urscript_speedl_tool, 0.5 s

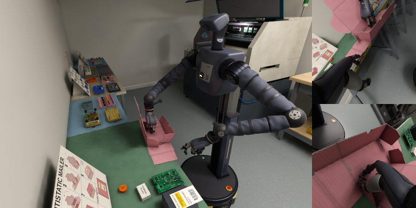R -85 725 1063, -38 88 28, 47 45 -76, 16, tips 23 45 122, 22 62 123, 2 91 119, -10 40 67, -21 39 61. L 202 733 781, -6 100 2, 97 6 -22, 71, tips 20 -33 125, 24 -133 108, 7 -105 126, -10 -41 66, -21 -39 61. Base. Camera 1613, -2 45 89, 100 5 0

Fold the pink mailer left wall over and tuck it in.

speedl(in_tool([0.008, 0.003, -0.003, 0.00, 0.00, 0.00]), a=5) # right
rq_move(250) # right
set_thumb([0.000, 0.000, 0.000]) # right
set_index([0.000, 0.000, 0.000]) # right
set_middle([0.000, 0.000, 0.000]) # right
set_ring([0.000, 0.000, 0.000]) # right
set_little([0.000, 0.000, 0.000]) # right
speedl(in_tool([-0.058, -0.035, 0.126, 0.26, -0.01, 0.00]), a=5) # left
rq_move(68) # left
set_thumb([0.000, 0.000, 0.000]) # left
set_index([0.000, 0.000, 0.000]) # left
set_middle([0.000, 0.000, 0.000]) # left
set_ring([0.000, 0.000, 0.000]) # left
set_little([0.000, 0.000, 0.000]) # left
set_base([0.000, 0.000, 0.000])
